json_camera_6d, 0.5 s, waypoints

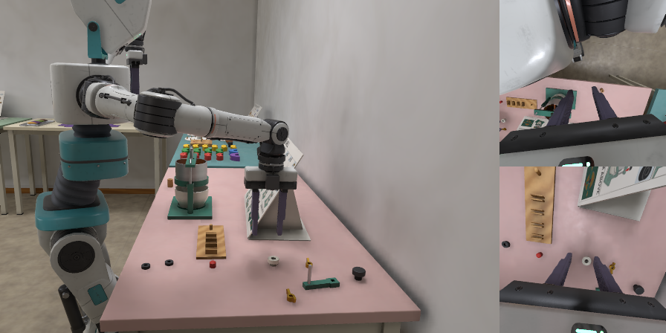R 46 166 1002, -5 97 23, 99 2 11, 54. L -424 -255 1413, -4 97 23, -35 -23 91, 46. Base. Camera 474, 4 -97 -23
{"right": {"position": [0.046, 0.166, 1.002], "rotation": [-0.102, -0.238, 0.966, 0.994, 0.022, 0.111], "gripper": 0.054}, "left": {"position": [-0.424, -0.255, 1.413], "rotation": [-0.934, 0.047, -0.353, -0.354, -0.229, 0.907], "gripper": 0.046}, "base": [0.000, 0.000, 0.000]}

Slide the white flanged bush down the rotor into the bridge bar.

{"right": {"position": [0.067, 0.212, 0.985], "rotation": [-0.102, -0.234, 0.967, 0.994, 0.014, 0.109], "gripper": 0.054}, "left": {"position": [-0.424, -0.254, 1.413], "rotation": [-0.934, 0.047, -0.353, -0.354, -0.229, 0.907], "gripper": 0.046}, "base": [0.000, 0.000, 0.000]}
